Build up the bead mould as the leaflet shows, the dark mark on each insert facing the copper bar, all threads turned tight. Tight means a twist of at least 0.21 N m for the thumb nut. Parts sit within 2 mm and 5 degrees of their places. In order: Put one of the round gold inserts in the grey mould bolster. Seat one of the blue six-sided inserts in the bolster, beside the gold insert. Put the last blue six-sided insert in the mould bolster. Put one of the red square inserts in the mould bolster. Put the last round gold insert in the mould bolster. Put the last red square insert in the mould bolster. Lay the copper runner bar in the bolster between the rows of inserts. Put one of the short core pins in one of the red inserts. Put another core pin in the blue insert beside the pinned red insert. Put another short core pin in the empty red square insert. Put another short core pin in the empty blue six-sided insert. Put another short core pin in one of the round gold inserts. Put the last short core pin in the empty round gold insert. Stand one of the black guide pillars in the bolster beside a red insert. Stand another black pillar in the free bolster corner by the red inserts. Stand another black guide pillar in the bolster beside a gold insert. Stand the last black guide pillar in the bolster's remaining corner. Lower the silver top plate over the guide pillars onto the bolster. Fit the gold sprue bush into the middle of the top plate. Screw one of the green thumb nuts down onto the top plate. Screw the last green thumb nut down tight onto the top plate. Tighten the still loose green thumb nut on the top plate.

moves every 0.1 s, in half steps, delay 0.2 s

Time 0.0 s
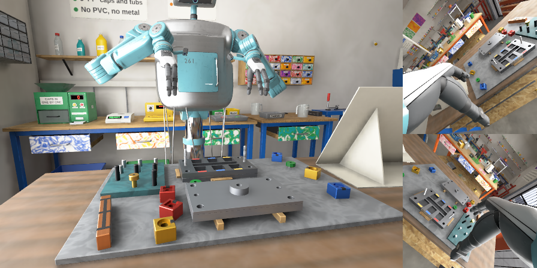C511 R476502430500600500523500403096t515488623i521606624m504606625e404480471 L554502466500600500477500597096t515512623i521394624m504394625e594495529

hold
B504498499
B515494497
B529488493
B542482490
B549479489
B551478489
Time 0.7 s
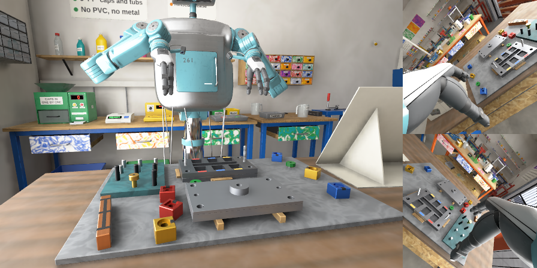C511 R472501419500600500521500402096t515488623i521606624m504606625e400480461 L551502453500600500479500598096t515512623i521394624m504394625e591495516

B547479489
B539483491
B528488494
B514494497
hold
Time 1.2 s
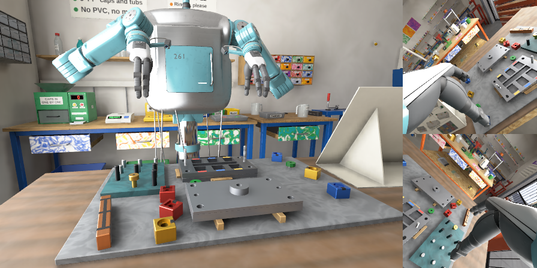C511 R462502393500600501518501402096t515488623i521606624m504606625e392480439 L542502425500600500482500598096t515512623i521394624m504394625e585495487

hold
hold
hold
hold
hold
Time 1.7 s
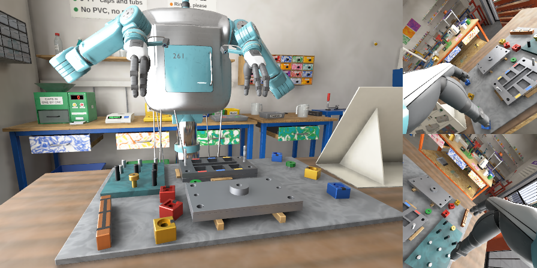C511 R462502393500600500518500402096t515488623i521606624m504606625e392480438 L542502425500600500482500598096t515512623i521394624m504394625e585495486

hold
hold
hold
Li501500500m501500500
Li502500500m502500500
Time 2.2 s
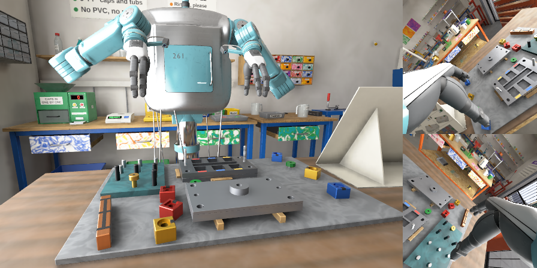C511 R462502393500600500518500402096t515488623i521606624m504606625e392480438 L542502425500600500482500598096t515512623i521394624m504394625e585495486

hold
Li502500500
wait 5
Ri501500500m501500500
Ri502500500m502500500
hold
hold
hold
Ri501500500
hold
R497498500500498500500t500503501i500493501m500496500 L501498499500502500500t500497501i500507501m500504500
R494490500500492500500t500509501i500488501m500491500 L506490497500508500500t500491501i500512501m500509500
R487476499500482500500t500511501i500486501m500488500 L513476493500518500500t500489501i500514501m500512500
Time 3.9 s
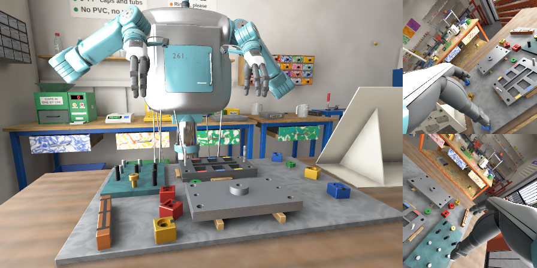C511 R462502393500600500518500402096t515488623i524605624m506606625e392479438 L542502425500600500483500598096t515512623i524395624m506394625e585495486

R476456499500466500500t500512500i500488500m500488500 L523456486500534500500t500488500i500512500m500512500
R465438499500450500500t500511500i500489500m500488500 L534438480500550500500t500489500i500511500m500512500e561440490
R456422499500440500500t500512500i500489500m500488500 L542422477500560500500t500488500i500511500m500512500e571422489
R453414499500434500500t500514500i500489500m501488500 L545412474500566500500t500486500i500511500m500512500
R452412500500432500500t500512500i500495500m501489500 L545410474500568500500t500488500i500505500m500511500
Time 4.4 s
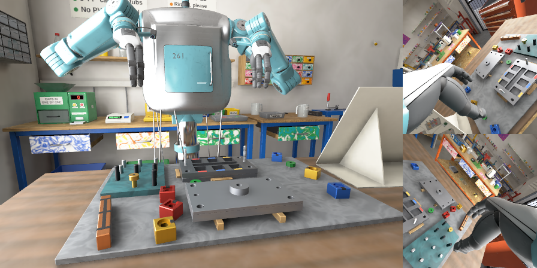C511 R456491393500600500545500411068t515504624i524585626m506589625e381470440 L548492421501600500512500599068t515496624i524415626m506411625e597484484

R453418499500436500500t500504500i500496500m500495500 L542416474499566501500t500496500i500504500m500505500
R462430499501444499500t500503500m500496500 L535428479499556501500t500497500m500504500
R470446499501456499500t500503500i500496500 L528444483500544500500t500497500i500504500
R480464500500470500500t500499500i500499500m500499500 L518464490500530500500t500501500i500501500m500501500
R487480501501482501500t500501500 L511480494500516500500t500499500e506478492
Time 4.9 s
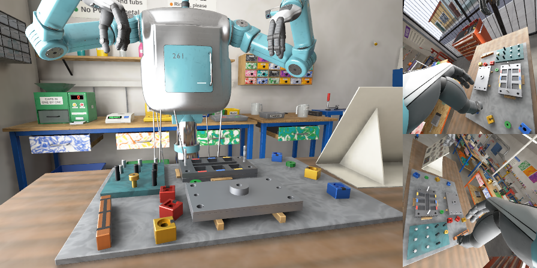C511 R445470393501600500585499448046t515516624i524577626m506577625e374459440 L558470415500600499562501578046t515484624i524423626m506423625e602470476

L504492499500506500500
hold
hold
hold
L500500500
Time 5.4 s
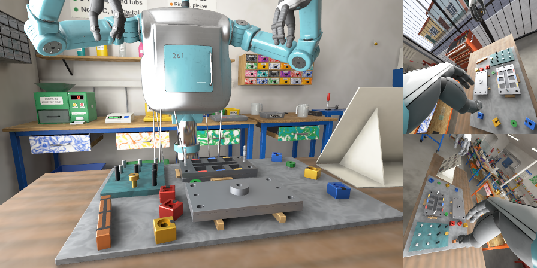C511 R442466393500600500591500458044t515517624i524576626m506577625e374457439 L560466414500600499571501571044t515483624i524424626m506423625e603467475

R500504500 L500504500
R500510500e501512499 L500512500e503506500
R500520500e503524497 L500520500e506514500
R501530499e501534496 L501530499e507524499
R500538497e500540497 L501538499e507532499
R499546499e499546499 L500546500e506540500
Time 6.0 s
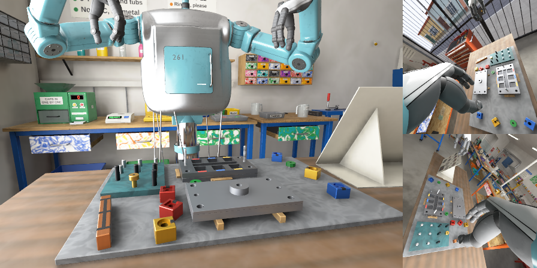C511 R442470393500600500591500458044t515517624i524576626m506577625e374462439 L560470414500600499571501571044t515483624i524424626m506423625e604470475

R500554500e497550500 L500552500e506544503
R500556500e497550500 L500554500e506544503
R500552500e499548499 L500552500503500500500e507544501
R500544500e499546496 L500546500e504542499
R500540500e500542494 L500542500500500500500e506540497
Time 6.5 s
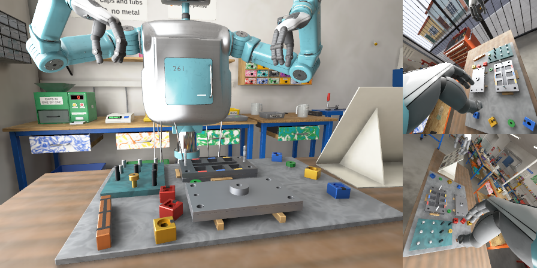C511 R442483393500600500591500458044t515517624i524576626m506577625e374475439 L560483414500600500571500571044t515483624i524424626m506423625e606482476

R500544500e499544496 L500544500e506542500
R500544500e499544496 L500544500e506542497
R501544499e499544496 L500544500e506542497
R501542499e499542493 L501542499e504540496
R500544500e499544496 L501544499e506542497
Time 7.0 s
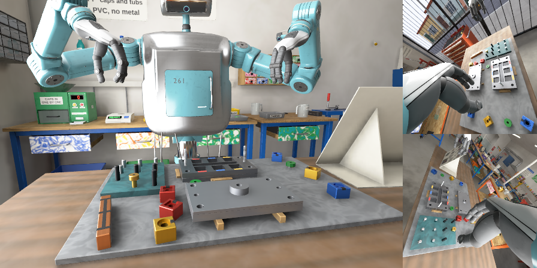C511 R442494393500600500591500458044t515517624i524576626m506577625e373486438 L560495414500600500571500571044t515483624i524424626m506423625e607493476

R500542500e497544494 L500542500e506540494
R500542500e497544494 L500542500e506542494
R500544500e497544494 L500544500e507542496
R500546500e497546494 L500546500e507542496
R500548500e497546494 L500548500e507544496
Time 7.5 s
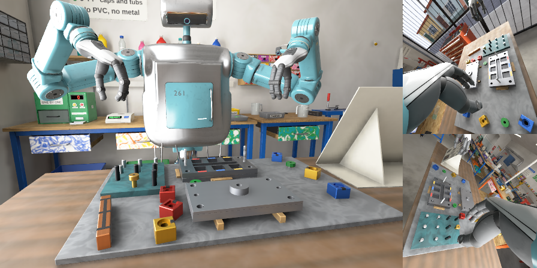C511 R442506393500600500591500458044t515517624i524576626m506577625e372498437 L561506413500600500571500571044t515483624i524424626m506423625e609504475

R500548500e497546494 L500548500e506544497
R500544500e497544494 L500544500e507542496
R500542500e497542494 L500542500e507540496
R500540500e497542494 L500542500e507538496
R500542500e497540494 L500542500e508538497
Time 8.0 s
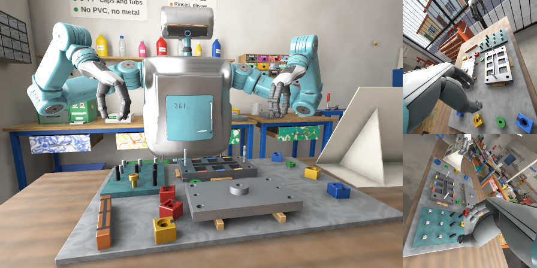C511 R442518393500600500591500458044t515517624i524576626m506577625e371510435 L561518413500600500571500571044t515483624i524424626m506423625e611516474

R499542501e496540493 L500540500e508538497
R499538501e496540493 L500538500e508538494
R500532500e497538489 L499534501e510534493
R500526500e499532490 L500526503e510526493
R499516501e497520494 L500514503e506514497
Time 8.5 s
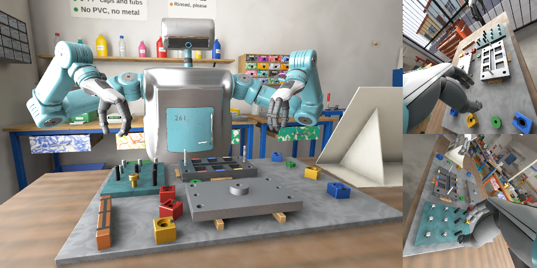C511 R442529393500600500591500458044t515517624i524576626m506577625e370521433 L561529413500600500570500571044t515483624i524424626m506423625e613525473

Le503502500
hold
R501502501
hold
hold
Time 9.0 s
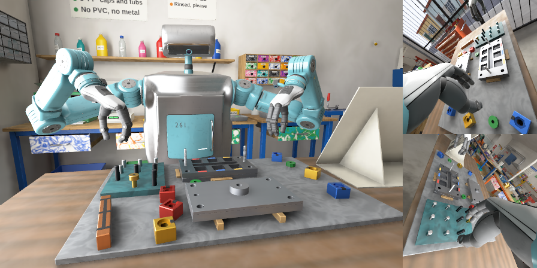C511 R442531393500600500591500458044t515517624i524576626m506577625e370523433 L560531414500600500571500571044t515483624i524424626m506423625e614527473

hold
R504498493500502500500
R510496484499506501500
R524496465499514501500
R539498443500522500500
R555498422499530499500
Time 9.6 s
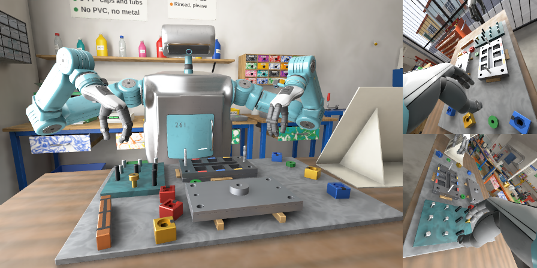C511 R444530391500600500589500455044t515517624i524576626m506577625e373523429 L560531414500600500571500571044t515483624i524424626m506423625e614527473

R563500411499536499500
R568500404499538499500
R569500402497538500500
R570500401496538499500
R570502401496540499500
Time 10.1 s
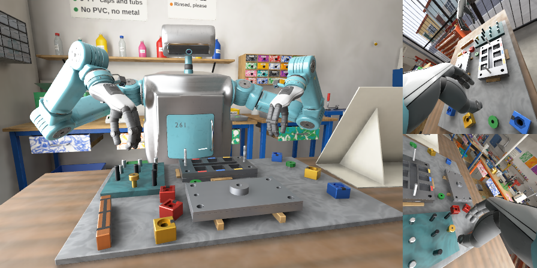C511 R459530369500600500573500431044t515517624i524576626m506577625e392523413 L560531414500600500571500571044t515483624i524424626m506423625e614527473

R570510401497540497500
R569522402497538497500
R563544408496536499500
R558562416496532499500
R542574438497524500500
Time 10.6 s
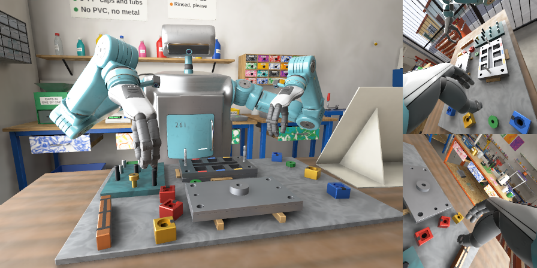C511 R476533343501600499545499411044t515517624i524576626m506577625e416520404 L560531414500600500571500571044t515483624i524424626m506423625e614527473

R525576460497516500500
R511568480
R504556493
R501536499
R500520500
